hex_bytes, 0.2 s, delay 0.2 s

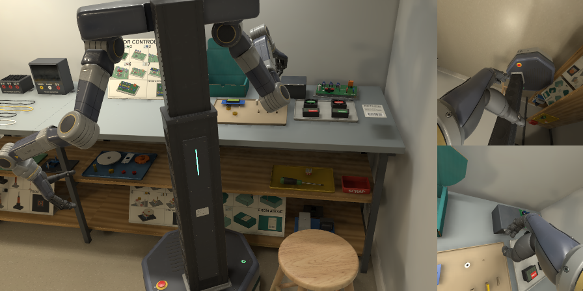R 216 606 1671, 1 100 0, 71 -1 70, 29, tips 15 25 124, 24 68 125, 6 69 125, -10 41 66, -22 39 59. L -577 797 1131, 77 38 52, 7 -85 52, 96, tips 15 12 123, 21 -106 124, 4 -106 125, -13 -107 122, -28 -104 102. Base. Camera 1545, -3 50 87, 100 6 0

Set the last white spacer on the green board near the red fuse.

8B56E295C7F48117C7B428008008008008008008008008008008008008008008008037FD7FE800800800000800800800800800800800800800800800800800800800800800800
